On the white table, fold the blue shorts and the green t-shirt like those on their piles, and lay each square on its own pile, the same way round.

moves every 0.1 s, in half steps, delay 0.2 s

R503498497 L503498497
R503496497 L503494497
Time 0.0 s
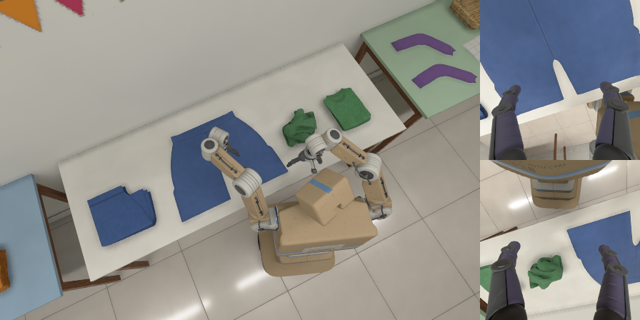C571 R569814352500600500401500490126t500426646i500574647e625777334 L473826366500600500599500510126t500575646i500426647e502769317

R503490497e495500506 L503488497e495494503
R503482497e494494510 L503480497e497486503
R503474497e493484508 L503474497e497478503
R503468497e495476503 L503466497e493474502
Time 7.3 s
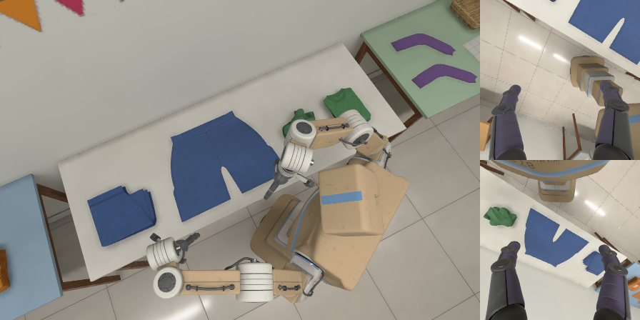C571 R527726309493600504442499419126t500426646i500574647e580693338 L448743250500600500558500582126t500575646i500426647e505689234

L503498497 B529534500
B533538499
L506496500500500500500 B537544499
B540548500
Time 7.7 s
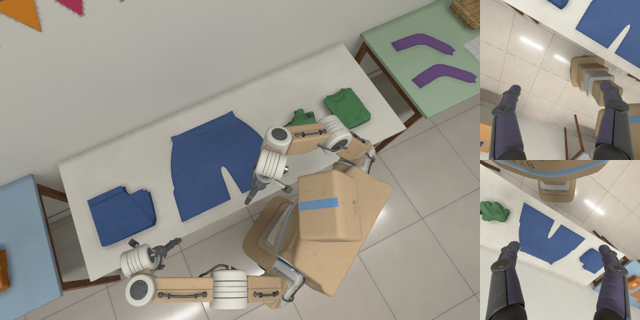C571 R510726305493600504442500419126t500426646i500574647e565693334 L431744246500600500558500582126t500575646i500426647e490689230

L501498498 B542551500
B544553500
B545554500
B545553500
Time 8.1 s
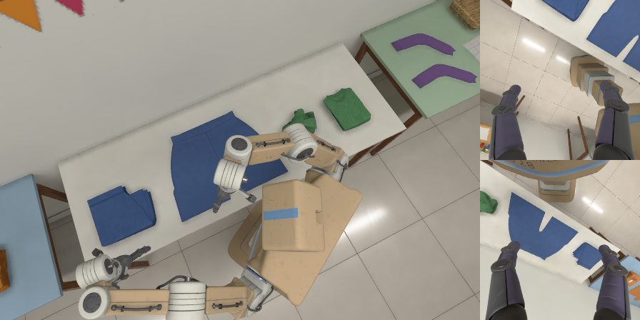C571 R483726298493600504442500419126t500426646i500574647e539693327 L404744239500600500558500582126t500575646i500426647e465689223

B545553499
B543551499
B541549500
B538545500
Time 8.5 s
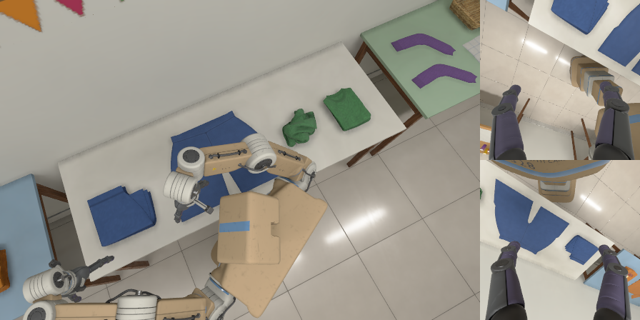C571 R454726290493600504442500419126t500426646i500574647e510693320 L374744232500600500558500581126t500575646i500426647e436688216

B534540500
B530536500
B526531500
B521524500
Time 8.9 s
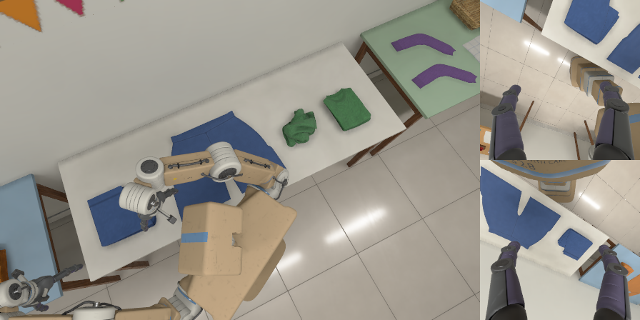C571 R430726284493600504442500419126t500426646i500574647e486692314 L351744226500600500558500582126t500575646i500426647e411688210

B515518500
B509511500
B504505500
hold
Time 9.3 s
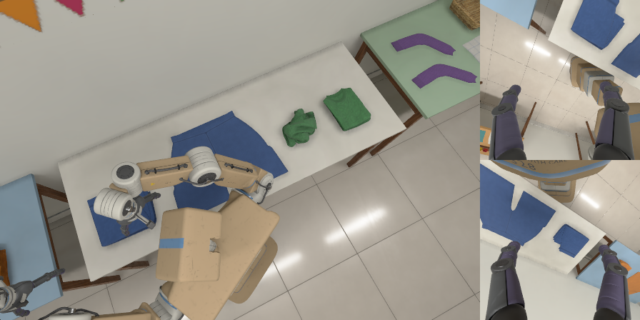C571 R417726281494600504442500419126t500426646i500574647e472692310 L338744223500600500558500582126t500575646i500426647e397688206

hold
hold
hold
hold
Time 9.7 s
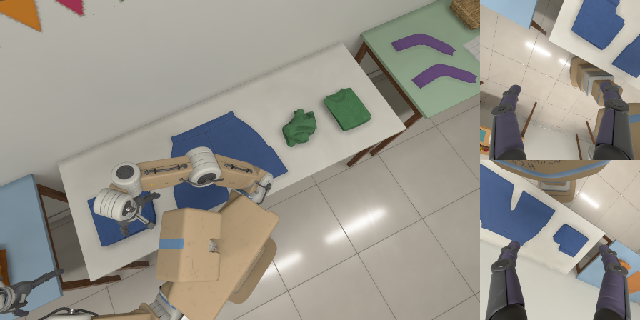C571 R417726281493600504442500419126t500426646i500574647e470692310 L338744222500600500558500582126t500575646i500426647e395688206

hold
hold
hold
R504500501498502499500
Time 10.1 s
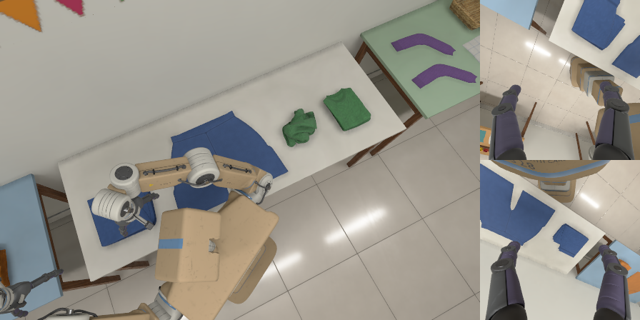C571 R417726281493600504442500419126t500426646i500574647e470693309 L337744222500600500558500582126t500575646i500426647e395688205

R503500505496508499500 L503498500
R502502513491516498500
R503504518487524494500
R503506524482532490500e484510536
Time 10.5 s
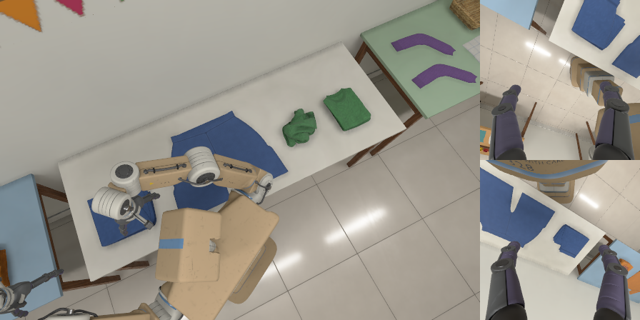C571 R417726282494600502438498421126t500426646i500574647e470693310 L337744222500600500558500582126t500575646i500426647e395689205

R500508530478542486500e483514546
R499512537476550482500e485516556
R498518541474558478500e487520563
R500522545473566471500e488524572
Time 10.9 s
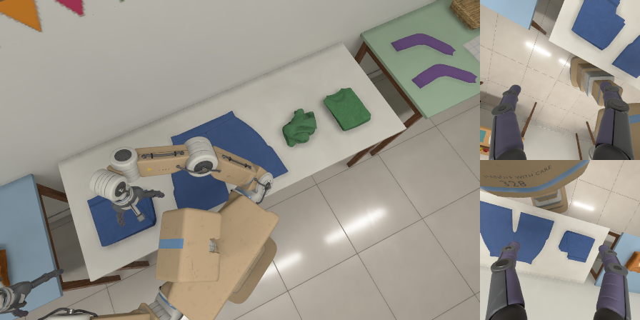C571 R416728287502599489419495442126t500426646i500574647e468694318 L337744222500600500558500581126t500575646i500426647e395688205

R500526551471572464500e488532580
R501534557470578455500e490540587
R502542561470582447500e494550591
R504550565472588435500e500562596
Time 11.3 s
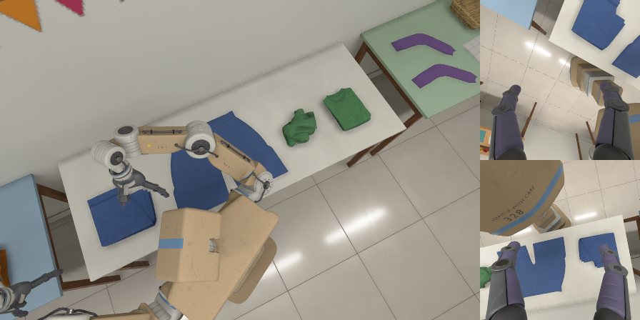C571 R415733296514592464401510488126t500426646i500574647e466698334 L337744222500600500558500582126t500575646i500426647e395688205

R507558568473592425500e506572596
R510568567476590415500e513580597
R517576568476588404500e523588592
R524586567476588394500e534598589
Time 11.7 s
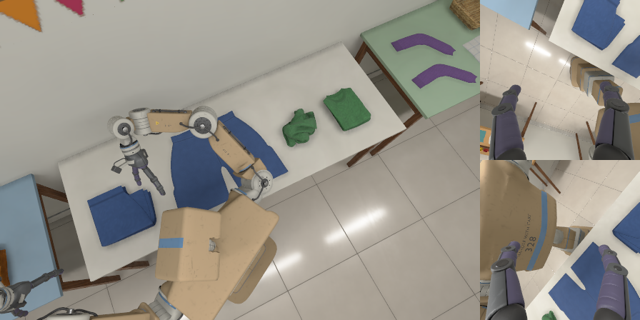C571 R416745310522571433431559541126t500426646i500574647e467710354 L337744222500600500558500582126t500575646i500426647e395689205

R532594563477584384500e545604582
R541600560477576375500
R550608552475570366500
R559610544471562360500
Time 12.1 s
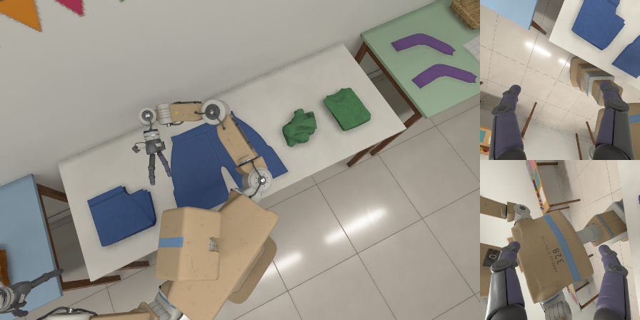C571 R420764323517539409528586542126t500426646i500574647e475730374 L337744222500600500558500582126t500575646i500426647e395688205

R570614538469556353500
R577612528465550352500
R576610519463548355500e601578512
R576614514458550351500e609564500
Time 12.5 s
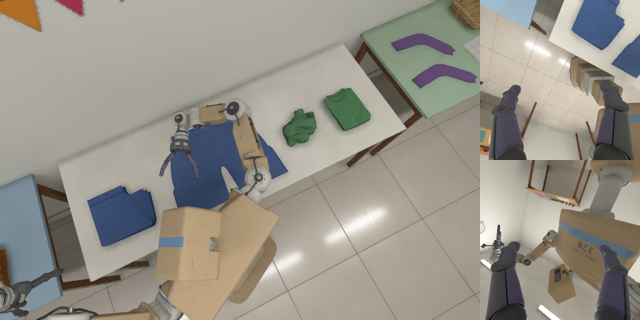C571 R433787332496508400599514497126t500426646i500574647e494752385 L338744223500600500558500582126t500575646i500426647e395688205

R569612513454554356500e611546492
R565618517454562358500e616536480
R565624526459566368500e613516474
R575626536464568375500e600498471
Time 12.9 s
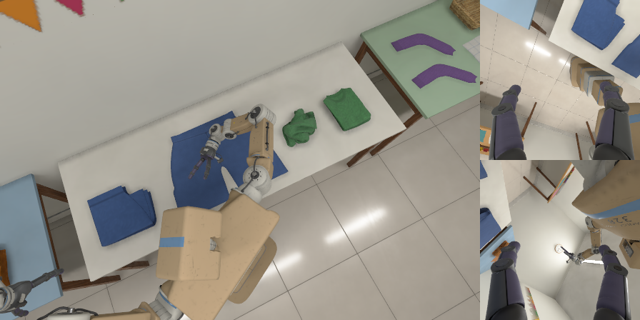C571 R447813336458500409548415478126t500426646i500574647e519766386 L338744223500600500558500582126t500575646i500426647e395689205

R591626545467572377500e590480470
R611618547473574386500e584462468
R626600544478572398500
R643586546481572403500
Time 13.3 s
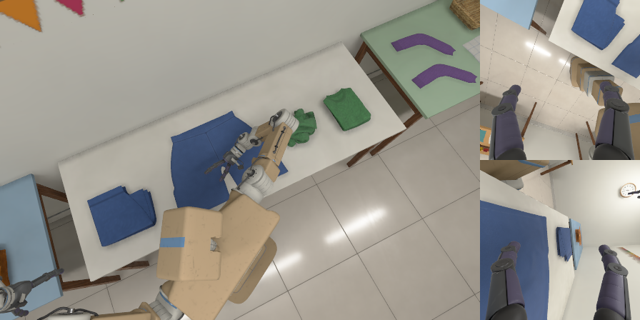C571 R464841346430534437453412505126t500426646i500574647e542766380 L338744223500600500558500582126t500575646i500426647e395689205

R650568544489568410500
R651548540495564418500e530438481 Le496502499
R648528537500560428500e519438485
R641512534504554435500e511438488
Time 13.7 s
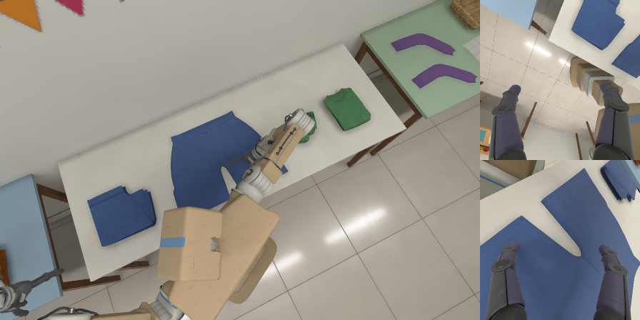C571 R496860357443575466421462549126t500426646i500574647e555755374 L338744223500600500558500582126t500575646i500426647e394689205

R628498533508548443500e502444491
R614488528511542451500e493450496
R598482525512534460500e493458496
R584480523512530465500e491464498
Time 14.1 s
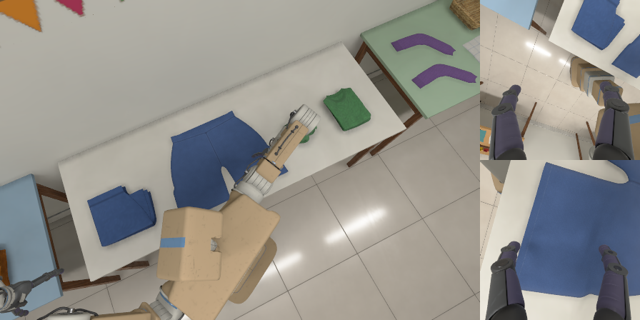C571 R526863366474595486437494577126t500426646i500574647e557742371 L338744223500600500558500581126t500575646i500426647e394689205

R564480519511522472500e494472498
R550482512510516480500e493478499
R533484508506512487500
R519490503504506493500
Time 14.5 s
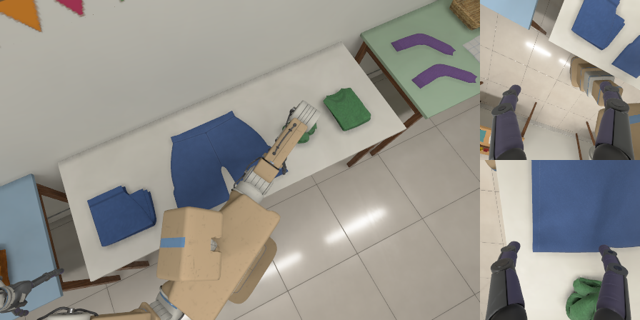C571 R543859371495600497453500588126t500426646i500574647e556734370 L338744223500600500558500582126t500575646i500426647e394689205

hold
hold
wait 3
R500496494
hold
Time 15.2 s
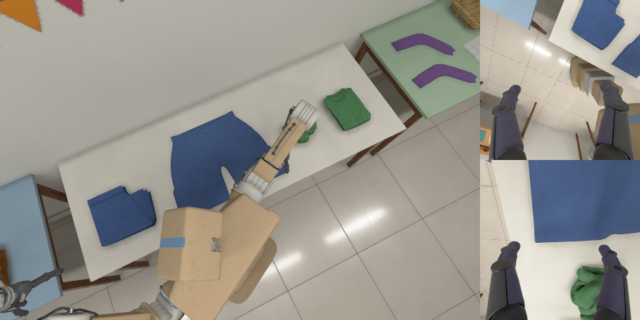C571 R547858372500600500457500590126t500426646i500574647e555732370 L338744223500600500558500581126t500575646i500426647e394689205

R500496497
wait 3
L501500496500498500500
L500504494498494499500
L499508492497490497500
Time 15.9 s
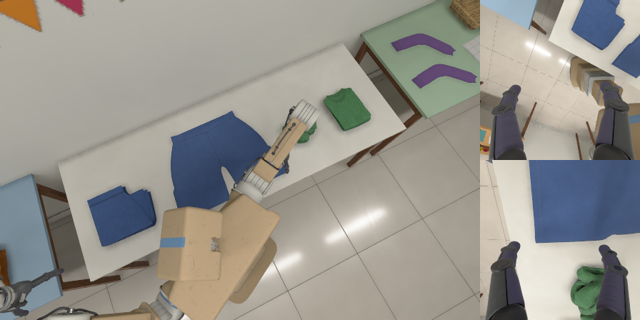C571 R547858372500600500457500590126t500426646i500574647e555732370 L338744223500600500558500582126t500575646i500426647e394689205

L498512490494484498500
L499516489491478498500
L498520487490472496500
L498524485487468497500e484512521
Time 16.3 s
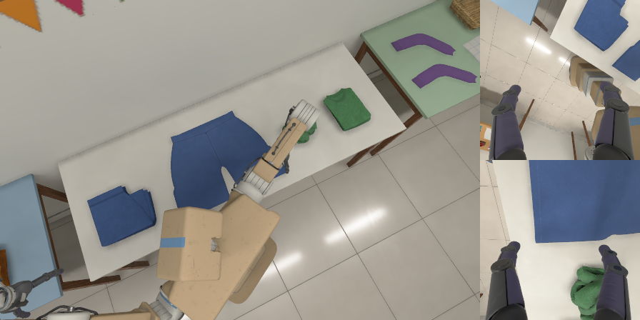C571 R547858372500600500457500590126t500426646i500574647e555732370 L338746222502600497551501586126t500575646i500426647e394689206

L499528480484462497500e482516524
L499532477481458497500e483516528
L498534475479452500500e484518531
L500534473475448502500e482522535
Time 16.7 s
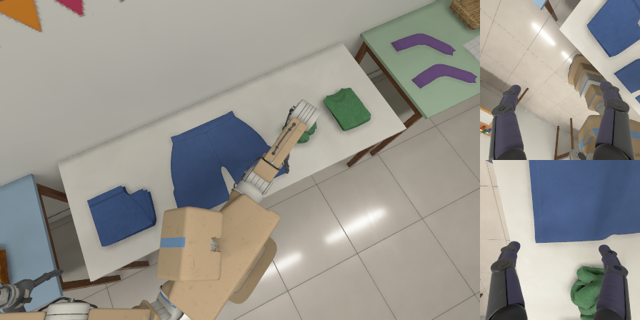C571 R547858372500600500457500590126t500426646i500574647e555732370 L337751219506599489530509595126t500575646i500426647e391691211

L501536472473446503500e481524537
L501536469471442506500e481526539
L502538467465438509500e481530542
L504536466461436514500e482536545
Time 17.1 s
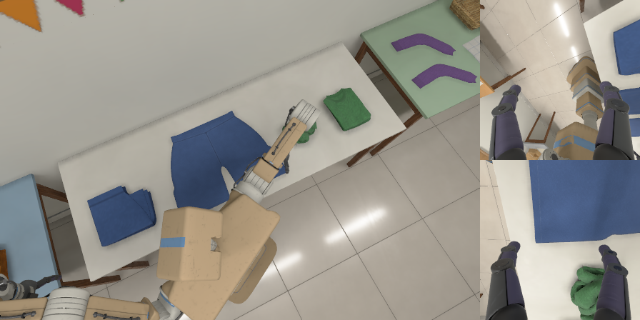C571 R547858372500600500457500590126t500426646i500574647e555732370 L337759214513596475492526596126t500575646i500426647e388695218

L505534464460434518500e483538544
L508532464456434523500e483540544
L509530463452432527500e483548549
L509526463450434533500e486550549
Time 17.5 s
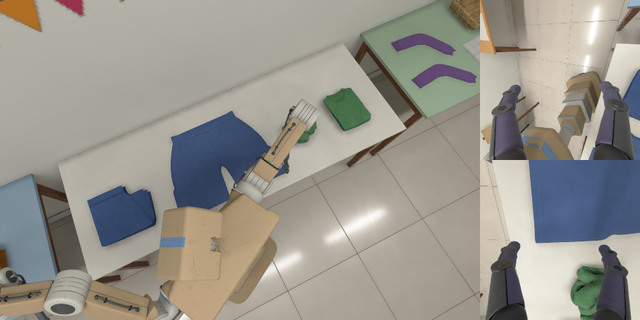C571 R547858372500600500457500590126t500426646i500574647e555732370 L338767206521588457447547571126t500575646i500426647e384702227

L509524463444436539500e489556549
L510520464442438545500e490562547
L511516467438440552500e495564549
L509512468436446558500e496570547
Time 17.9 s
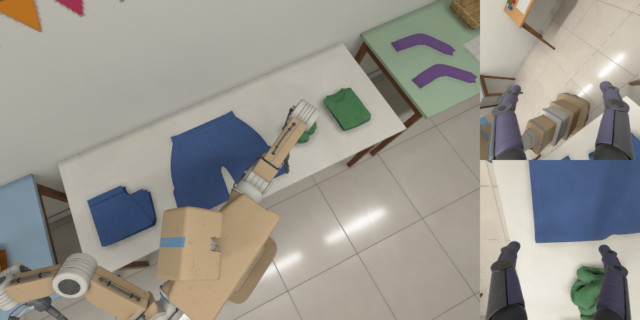C571 R547858372500600500457500590126t500426646i500574647e555732370 L340773198528573438413546516126t500575646i500426647e381713238

L508508467432450565500e497578546
L508498464424454574500e504586544
L503480460414462582500e508598542
L496454459408474584500e509608535
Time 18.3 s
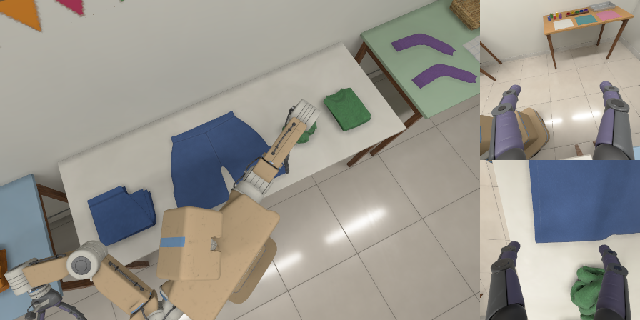C571 R547858372500600500457500590126t500426646i500574647e555732370 L342775191531551420407500464126t500575646i500426647e380728248

L491426465411490568500e510610522
L490404481418500548500
L492388503423504533500
L496380531424504526500e512596495
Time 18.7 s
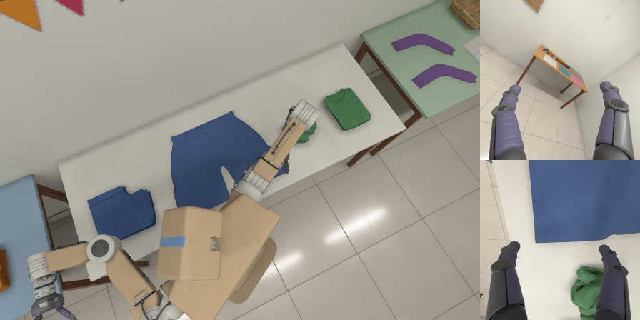C571 R547858372500600500457500590126t500426646i500574647e555732370 L341765183530510405437428473126t500575646i500426647e382750255

L501384557424508526500e516600488
L502394576422516528500e515606474
L494412588421528529500e511608457
L480426602415544527500e510614437
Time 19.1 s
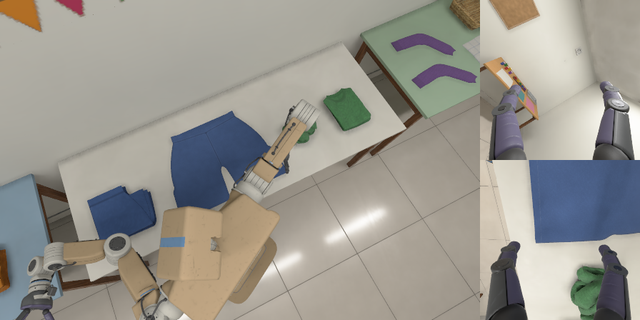C571 R547858372500600500457500590126t500426646i500574647e555732370 L340739190529464411457413522126t500575646i500426647e385771254

L462446624406562516500
L453476669394578502500
L458530714384586486500
L479602756375592472500
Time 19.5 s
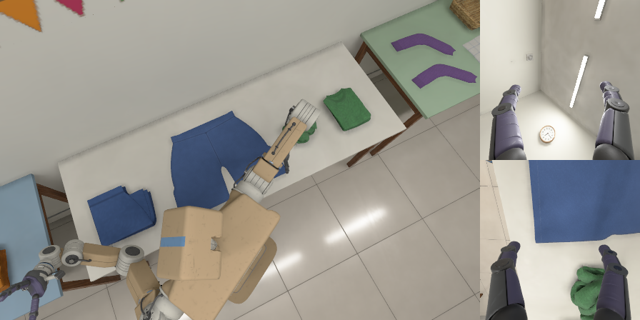C571 R547858372500600500457500590126t500426646i500574647e555732370 L335721214515421440491439579126t500575646i500426647e388793243

L521686772371590459500
L577758752374588453500
L640808722375590451500
L692798669388588455500e523516408
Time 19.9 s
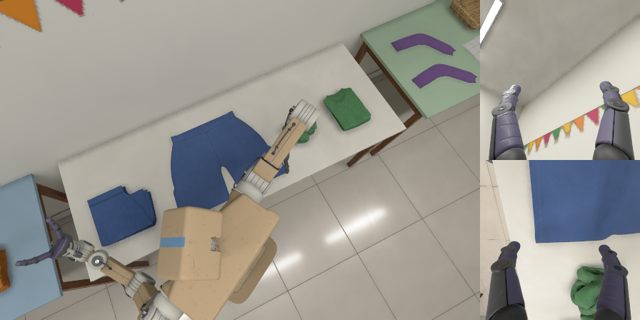C571 R547858372500600500457500590126t500426646i500574647e555732370 L331741269484404523549512586126t500575646i500426647e395813217

L723750628403586462500e502502449
L740690605417586470500e483492495
L728612586434582482500e463482542
L709560572442580494500e449468575
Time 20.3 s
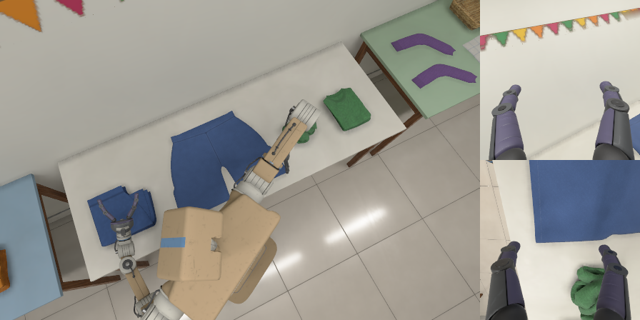C571 R547858372500600500457500590126t500426646i500574647e555732370 L370805311500458591594530514126t500575646i500426647e402819199

L679534551448572508500e443456591
L645530526453562517500e446448591
R501496496 L616538504453554526500e452442588
L588548487454546534500e458436583
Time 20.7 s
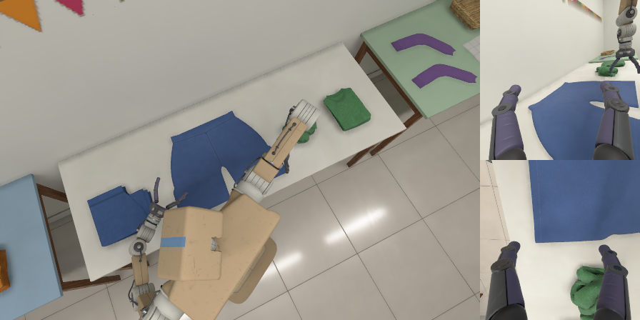C571 R547858372500600500457500590126t500426646i500574647e555732370 L418824327551496586585514450126t500575646i500426647e394814213

L559554475454538540500e465432579
L529558467457532542500e472432571
L505558461459526544500e479434567
L483556459462520546500e485436559
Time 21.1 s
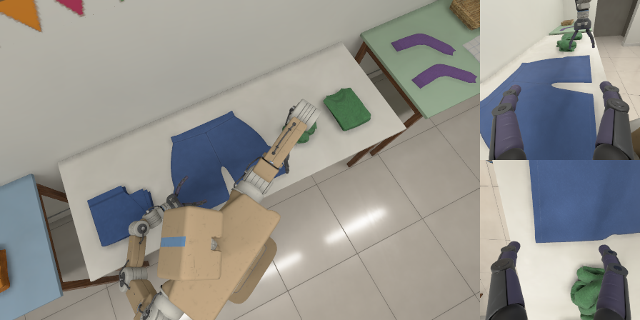C571 R547858372500600500457500590126t500426646i500574647e555731370 L440836325573535559561507421126t500575646i500426647e386803229

L465550461467514546500e490440550
L452542463472510544500e493442544
L447532467476508540500e498448538
L441524470480504538500e499452534
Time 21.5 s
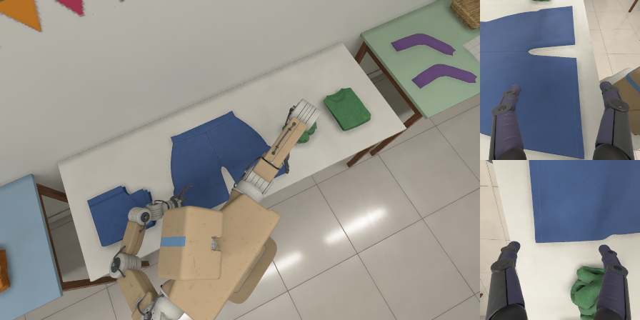C571 R547858372500600500457500590126t500426646i500574647e555731370 L437850316562571533547501412126t500575646i500426647e383790240

L442516475482502535500
L445510478485502532500
L452504482487502526500
L459502486491500522500
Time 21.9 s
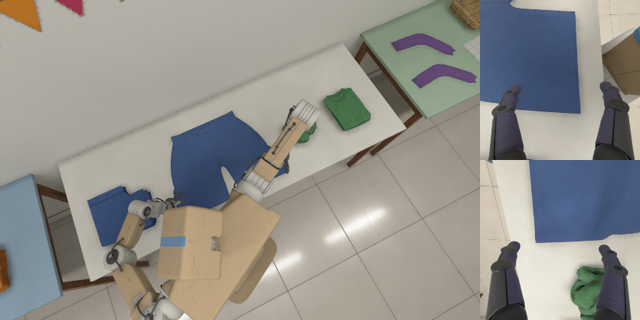C571 R547858372500600500457500590126t500426646i500574647e555731370 L424857310540590519544499410126t500575646i500426647e381780247

L470500489494500516500e502478513
L483498493496500510500
L493496496
hold
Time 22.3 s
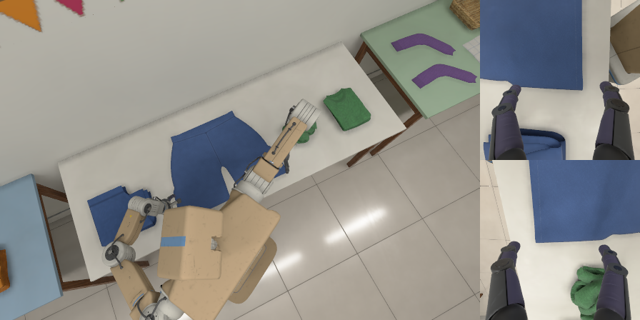C571 R547858372500600500457500590126t500426646i500574647e555731370 L414858307526596512543500410126t500575646i500426647e382776250

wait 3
L502496494
hold
L500496494
hold
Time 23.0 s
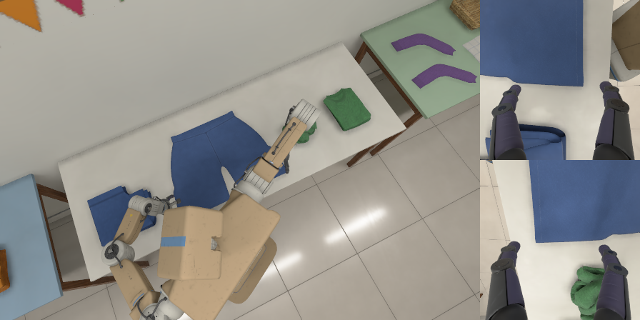C571 R547858372500600500457500590126t500426646i500574647e555731370 L413858306524597511543500410126t500575646i500426647e382775250

hold
R500502497t500505500i500494500 L501502498t500495500i500506500
R501506496t500512500i500488500 L501506498t500488500i500512500
R501508496t500512500 L500508497t500488500i500512500
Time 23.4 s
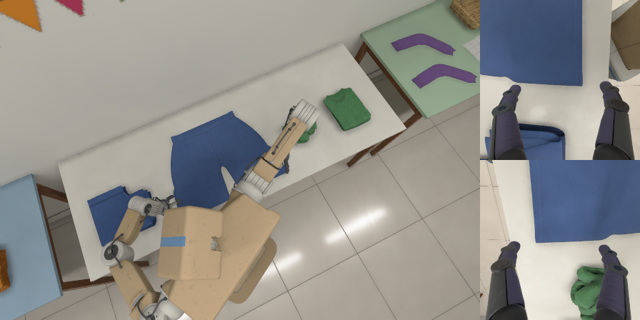C571 R547858372500600500457500590126t500426646i500574647e555731370 L413858306524597511543500410126t500575646i500426647e381775250

R501508496t500510500i500489500 L501508496t500490500i500511500
R501508496t500507500i500489500 L501508496t500493500i500511500
R501506496t500505500i500489500 L501508496t500495500i500511500
R500506497t500505500i500489500 L501508496t500495500i500511500
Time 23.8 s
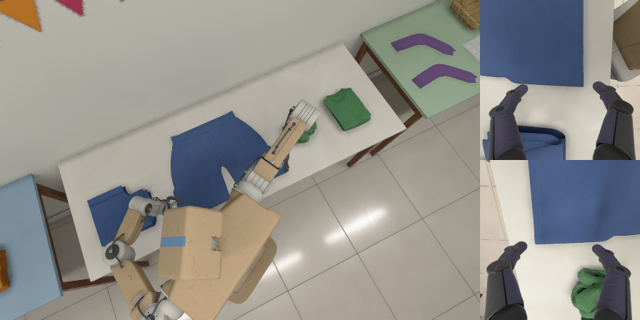C571 R547860372500600500457500590106t500438646i500561647e555734371 L413860306524597511543500410106t500562646i500439647e382776250

R500508497t500506500i500489500 L500508497t500494500i500511500
R501508496t500507500i500490500 L500508497t500493500i500510500
R503508497t500508500i500496500 L500508497t500492500i500504500
R501508496t500508500i500496500 L501508496t500492500i500504500
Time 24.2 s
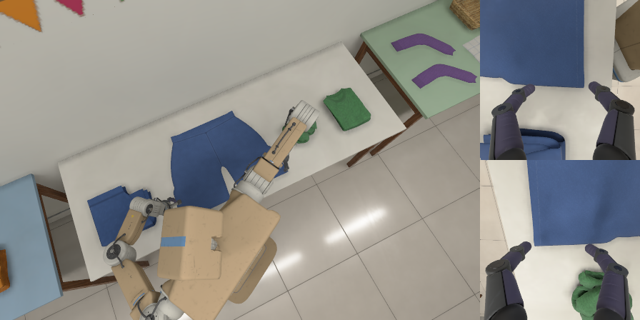C571 R547862371500600500457500590087t500445646i500548647e555736371 L413862306524597511543500410086t500555646i500452647e383777250

R501508496t500508500 L501508496t500492500
R501506496t500499500i500494500 L500508497t500501500i500506500
R501506496t500506499i500481497 L500506497t500493499i500519497
R501508496t500502500i500500499 L501506496t500498500i500500499
